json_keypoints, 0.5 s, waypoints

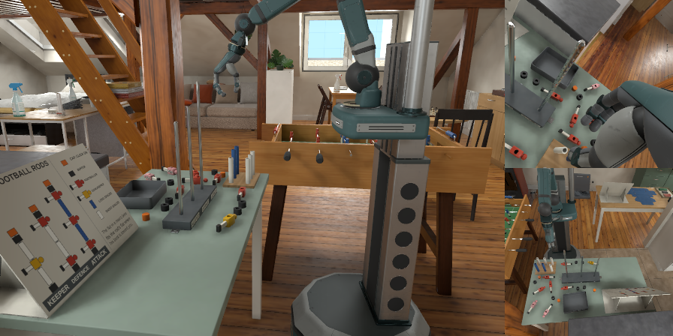R 530 -20 387, -25 10 -96, 95 -18 -27, 34, tips 15 24 124, 21 72 126, 4 74 125. Base. Camera 396 1366 504, 4 -96 -28, -100 -4 0
{"arm": {"points": [560.4, -31.8, 502.7, 504.5, -15.3, 394.4, 555.9, -25.1, 379.9], "thumb": [15.3, 23.6, 123.8], "index": [20.9, 72.1, 125.6], "middle": [4.3, 73.6, 124.8]}, "base": [0.0, 0.0, 0.000]}

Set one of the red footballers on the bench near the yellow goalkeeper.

{"arm": {"points": [609.2, -102.9, 316.3, 552.2, -86.6, 207.9, 607.1, -100.0, 192.8], "thumb": [15.3, 19.9, 123.9], "index": [20.9, 73.6, 125.5], "middle": [4.3, 73.9, 124.9]}}
